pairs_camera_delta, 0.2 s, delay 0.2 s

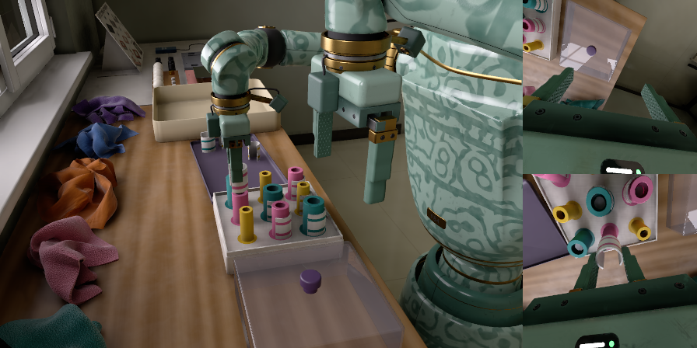R -49 -7 854, 2 88 48, 19 47 -86, 37. L 99 -8 527, 2 88 47, 34 44 -83, 110. Base. Camera 552, -2 -88 -47

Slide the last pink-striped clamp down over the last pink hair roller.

R: position x=+3 y=+8 z=+5 rotation rx=+0.0 ry=+0.1 rz=-0.1 grip=-3 | L: position x=+0 y=+0 z=+0 | base forward=+0 left=+0 turn_left=+0.0
